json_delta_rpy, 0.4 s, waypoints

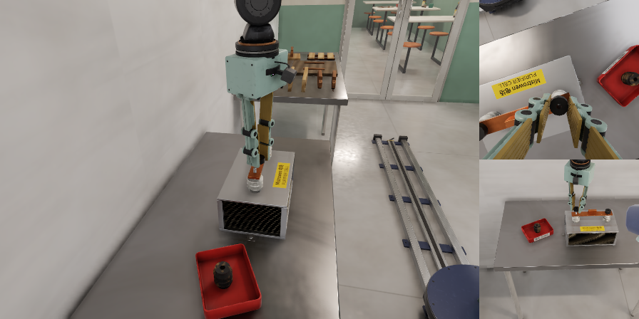R 887 258 224, -1 0 -100, 44 90 -1, 30. Camera 771 916 599, 21 -84 -51, -97 -22 -3

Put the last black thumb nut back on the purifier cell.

{"arm": {"position": {"x": 7.5, "y": -1.7, "z": -9.5}, "rotation": {"roll": 0.4, "pitch": -0.4, "yaw": 22.4}, "grip": 0.11}}
